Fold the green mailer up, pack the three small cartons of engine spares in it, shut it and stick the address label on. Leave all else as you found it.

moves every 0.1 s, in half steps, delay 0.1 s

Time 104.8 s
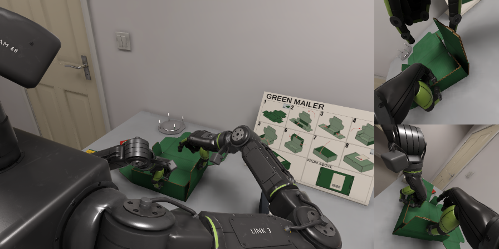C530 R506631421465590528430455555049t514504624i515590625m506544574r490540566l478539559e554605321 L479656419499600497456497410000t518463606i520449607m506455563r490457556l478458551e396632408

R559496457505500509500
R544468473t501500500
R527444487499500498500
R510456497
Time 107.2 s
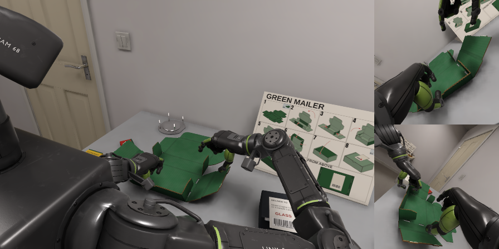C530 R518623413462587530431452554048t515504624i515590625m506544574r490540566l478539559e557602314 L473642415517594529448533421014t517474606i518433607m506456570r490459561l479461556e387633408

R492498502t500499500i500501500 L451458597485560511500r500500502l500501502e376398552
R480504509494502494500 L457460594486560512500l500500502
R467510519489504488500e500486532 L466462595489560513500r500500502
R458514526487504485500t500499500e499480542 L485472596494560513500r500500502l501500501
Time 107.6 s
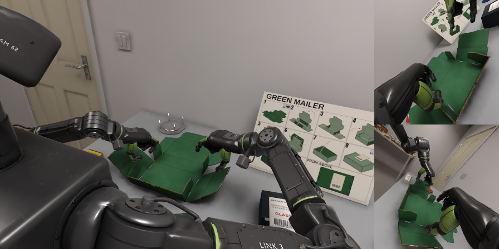C530 R514625416467590527430457557049t515503624i515591625m506544574r490540566l478539559e557601317 L463634437514598511413518454014t518473606i518433607m506456574r490459564l478461559e360608422

R452516529486504483500e494484550 L502484597500560512500
R451516530486506483500 L516496597504560511500r500500502
R451516528486506483500 L526504594508558514500
R454516524486506483500 L528506585511556515500
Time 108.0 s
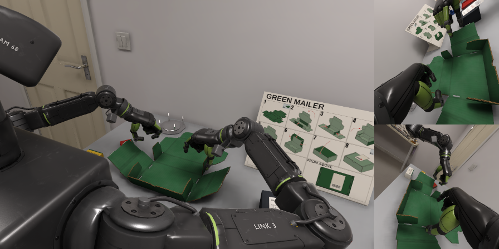C530 R506628421477596518428471563050t515503624i515591625m506544574r490540566l478539559e555598326 L465633456509599508401510491014t518473606i518433607m506456574r490459566l479461559e364601426

R456514523487504485500 L527508576510554513500
R455514526488504484500 L520534560508542509500
R451516528487506482500 L514564540506528506500
R446534531485506481500 L505558520505514504500
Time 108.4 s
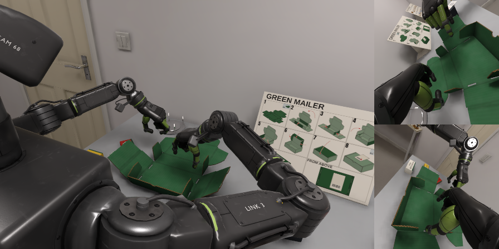C530 R495633428492599507428489569050t515503624i515591625m506544574r490540566l478539559e550595342 L471641473503599512404500528014t518473606i518433607m506456574r490459566l479461559e389598430

R440558536482506480500 L498524505
R453574527487506485500e453510559 L496502500
R478576510495502491500
R497576499
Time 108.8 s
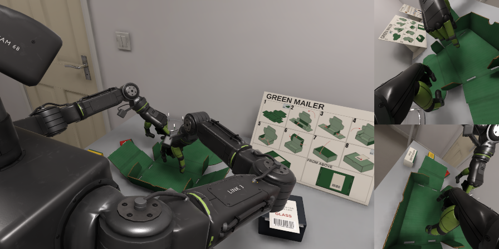C530 R487646434502600497430504572050t515503624i515591625m506544574r490540566l478539559e542596353 L471644474503599513405499530014t518473606i518433607m506456574r490459566l479461559e390599429

R502576496
R501552497
L501498497
R499500498
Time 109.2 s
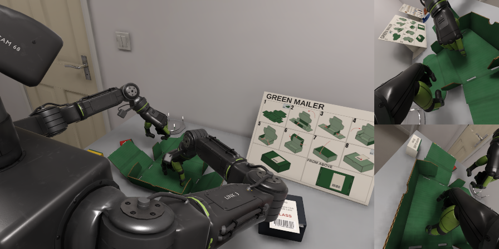C530 R487660434503600497430504571050t515503624i515591625m506544574r490540566l478539559e539603353 L471644474503599513405499530014t518473606i518433607m506456574r490459566l479461559e390599429

hold
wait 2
R501496497
R502496495 L502496496
hold
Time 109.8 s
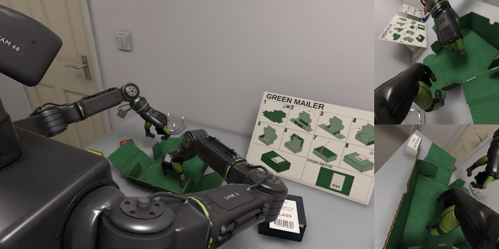C530 R487660433503600498430504571050t515503624i515591625m506544574r490540566l478539559e539603352 L471644474503599513405499530014t518473606i518433607m506456574r490459566l479461559e390599429

hold
hold
R501500497
R501504497
R501510497
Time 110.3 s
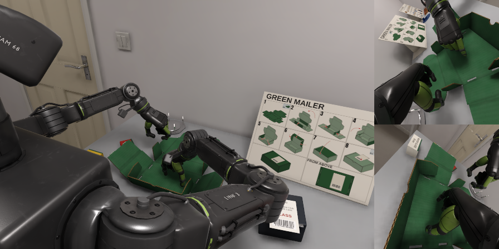C530 R487660433503600498430504571050t515503624i515591625m506544574r490540566l478539559e539603352 L471644474503599513405499530014t518473606i518433607m506456574r490459566l479461559e391599429

R499512498
R499512498
R500516496
R502518495
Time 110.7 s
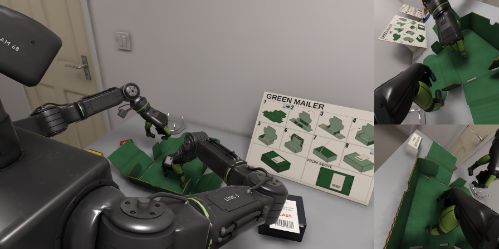C530 R487661433502600499430502571049t515503624i515590625m506544574r490540566l478539559e539604352 L471644474503599513405499530014t518473606i518433607m506456574r490459566l479461559e391599429

Ri500502500
R501518497i500502500
Ri500503500
hold
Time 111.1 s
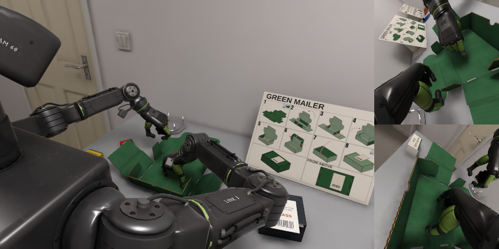C530 R487661433501600500430501571049t515503624i515589625m506544574r490540566l478539559e539605351 L471644474503599513405499530014t518473606i518433607m506456574r490459566l479461559e391599429

R502518495 L498506501
R502522495i500505500 L497528502
R502524495 L496546500
R502526495 L496550500
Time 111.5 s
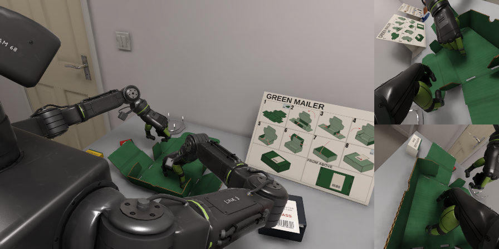C530 R487661433500600501430500571049t515503624i515589625m506544574r490540566l478539559e539605351 L471650474503599513405499530014t518473606i518433607m506456574r490459566l479461559e392601429

R502528495i500506500 L498538501
L498520501
Ri499507499
hold
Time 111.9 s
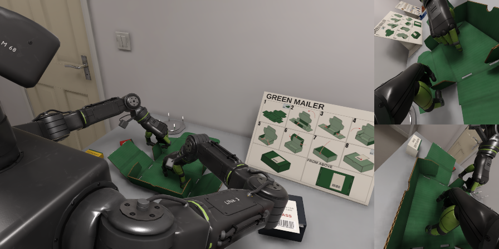C530 R487661433500600501430499571049t515502624i515589626m506544574r490540566l478539559e539605351 L471655474503599513405499530014t518473606i518433607m506456574r490459566l479461559e393604428

Ri499508499 Lt500496500i500504500
hold
Lt500496500i500504500
Ri499509499 Lt500497500i501505500
hold
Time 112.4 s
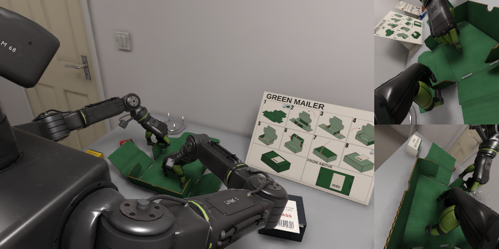C530 R487661433500600501430499571049t515502624i515589626m506544574r490540566l478539559e539605351 L471655474503599514405499530008t518470606i518437607m506456574r490459566l479461559e393603428

Lt500498500i501505500
Ri499510499 Lt500498500i500505500
Lt500498500
Lt500497500i500505500
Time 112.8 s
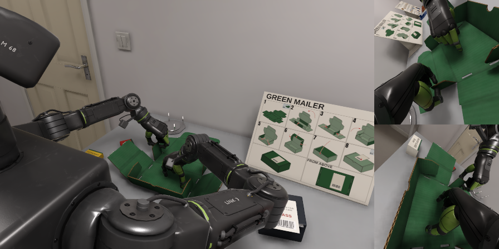C530 R487661433500600501430499571049t515503624i515589626m506544574r490540566l478539559e539605351 L471655474503599514405499530002t518467606i519443608m506456574r490459566l479461559e393603428

Rt499499500i499511498 Lt500497500i501505500
Lt500496500
Lt500500499i500500499
Ri499511498 Lt501494496i501505496m500500499r500500498l500500499
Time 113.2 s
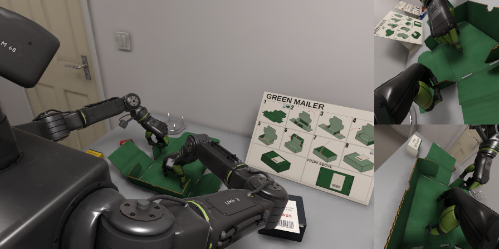C530 R487661433500600501430500571050t515503624i515591625m506544574r490540566l478539559e539605351 L471655474503599514405499530000t517464606i519448608m506456574r490459566l479461559e393603428

Lt502488492i502510492m500500497r500500497l500500497
L499498498502500499500t502485491i503513491
L494490485510500497500t502487493m500500497r500500497
Ri500503500 L488482475515500494500t502484491i503515490m500500497r500500497l501499497
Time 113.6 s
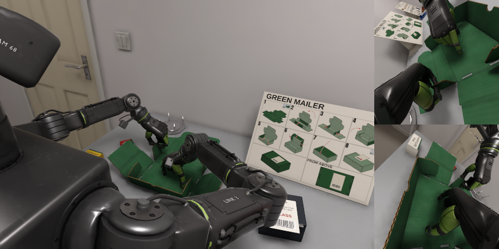C530 R487662434501600499430501571055t515501624i514599624m506544574r490540566l478539559e538605352 L471654473504599517405499530000t518463605i519448606m507456571r490459563l479461557e389604428

Ri500501500 L483482466517500493500t503482490i504517489m500500497
Ri500499501 L482486464517500493500t502481487i504519486m500500497r500500497
R505528493t500503500i500495501 L483488462517500493500t503481487i505519485m500500497r500500497l500500498e435504491
Rt500511501i499485503m500500498r500500498l500500499 L486494460517500493500t503478485i505521482m500500497l500500498
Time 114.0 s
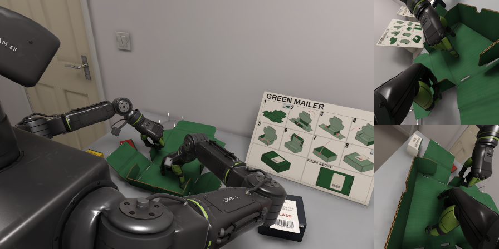C530 R486662434501600499430501571056t515501624i516600624m506544574r490540566l478539559e538605352 L468652468509596528405501530000t518462606i519448608m507456568r490459560l479460554e378606427

Rt501520500i500476502m500500497r500500497l501500497 L485502458517500493500m500500497r499499497
Rt501527499i500469501m500500497 L483510457515500494500
R508528493t502531498i501466500m500500497r500500497 L483520459510500494500t504479485m500499497l500499499
R508530493495502496500t501524498i501471500m500500497r500500497l501500498 L484528463507502496500
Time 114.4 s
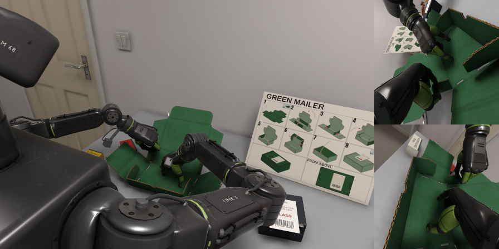C530 R486661434501600500430501571041t515512625i515592626m506544571r490540563l479539557e538605352 L465650460516590540405503530000t516461606i519448608m507456564r490459557l479460552e367608424

Rt500508499i501480499m500500497l500500498 L484538468503502501500t505479486i505522482r500499499l500499499
Rt499475501i500505499m500499500r500500499l500500499 L487544473
R514532488i500506499m500500506r500500505l500500504
R512534489t499473501i500506499m500500506 L496530498
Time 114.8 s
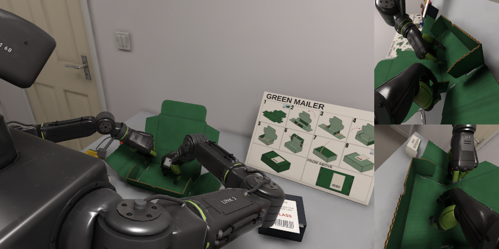C530 R486661434501600501430500572029t516522623i515589625m506543570r490540562l479539556e538605352 L462653454518589542405505530000t516462605i519448608m507455563r490458556l478459551e361610421

Rt499473500i500505500r500501503l500500504 L498524504
Rt499474499r500500501 Li505521483r500499499l500499500
Rt499475498i501504500 L498522505
Rt500495499
